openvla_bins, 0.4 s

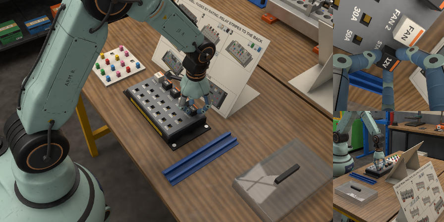R 89 -9 1054, 1 65 76, 82 -44 37, 26, tips 0 -19 145, 19 10 146, -19 10 146. Base. Camera 861, 0 -66 -76

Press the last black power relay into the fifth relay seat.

128 128 128 128 128 128 72 128 113 132 149 139 136 107 138 136 128 128 128
